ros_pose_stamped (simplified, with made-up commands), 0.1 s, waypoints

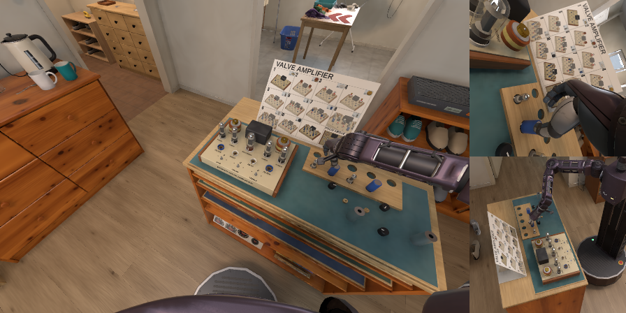R 538 -309 109, 2 -30 -95, 100 7 0, 40, tips 13 13 104, 20 65 105, 6 66 105, -8 34 55, -18 32 50. Base. Head 5 52. Camera 126 3 615, 61 5 -79, 8 -100 0
pose: {position: {x: 0.5382, y: -0.3091, z: 0.1090}, orientation: {x: 0.674, y: 0.722, z: -0.105, w: 0.113}}
gripper: {position: 0.0397}
thumb: {thumb_x: 0.0126, thumb_y: 0.0133, thumb_z: 0.1045}
index: {index_x: 0.0199, index_y: 0.0654, index_z: 0.1052}
middle: {middle_x: 0.0055, middle_y: 0.0658, middle_z: 0.1053}
ring: {ring_x: -0.0082, ring_y: 0.0340, ring_z: 0.0553}
little: {little_x: -0.0175, little_y: 0.0325, little_z: 0.0502}
base: {forward: 0.0000, left: 0.0000, turn_left: 0.000}
head: {pan: 0.080, tilt: 0.906}

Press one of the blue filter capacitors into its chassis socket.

pose: {position: {x: 0.5346, y: -0.3458, z: 0.0965}, orientation: {x: 0.670, y: 0.718, z: -0.129, w: 0.138}}
gripper: {position: 0.0399}
thumb: {thumb_x: 0.0128, thumb_y: 0.0135, thumb_z: 0.1044}
index: {index_x: 0.0199, index_y: 0.0656, index_z: 0.1052}
ring: {ring_x: -0.0082, ring_y: 0.0339, ring_z: 0.0550}
little: {little_x: -0.0182, little_y: 0.0325, little_z: 0.0495}
base: {forward: 0.0002, left: 0.0007, turn_left: 0.000}
head: {pan: 0.073, tilt: 0.906}
